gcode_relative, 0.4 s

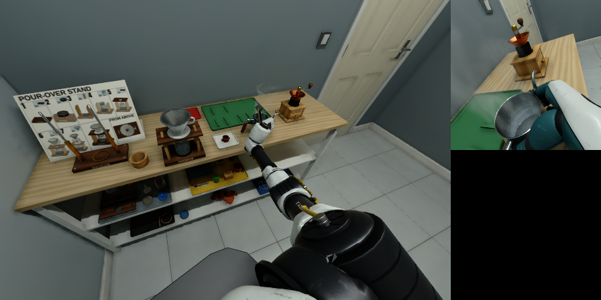R 582 -646 78, 83 -24 -50, -28 -96 0, 92, tips 15 -9 124, 21 102 126, 4 95 125, -13 93 121, -27 90 109. Base. Head -35 44. Camera 82 -52 630, 55 -41 -73, -57 -82 2

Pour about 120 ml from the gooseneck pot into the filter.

G91 G1 X-0.2 Y0.3 Z0.3 A0.0 B0.0 C0.0 S67.0
M100 (thumb) 1.4 31.8 0.6
M100 (index) -1.1 -17.4 3.2
M100 (middle) 0.0 -12.0 -0.9
M100 (ring) 0.8 -7.9 0.5
M100 (base) -0.1 -0.1 0.0
